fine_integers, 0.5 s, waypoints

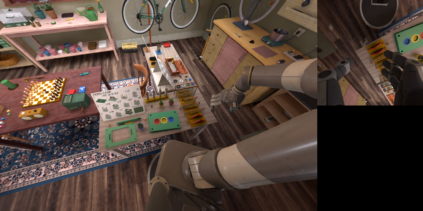R 460 -122 340, 0 0 -100, 1 100 0, 84, tips 0 -61 176, 30 46 178, 0 46 178, -30 46 178. Base. Head 16 58. Camera 5 175 946, 50 15 -85, 28 -96 0
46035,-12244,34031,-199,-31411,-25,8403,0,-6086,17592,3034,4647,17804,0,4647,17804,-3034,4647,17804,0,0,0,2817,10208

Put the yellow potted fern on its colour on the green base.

48058,-1248,29031,-4,-31414,-4,6574,0,-4776,17586,3034,4223,17807,0,4223,17807,-3034,4223,17807,0,0,9,2797,10208
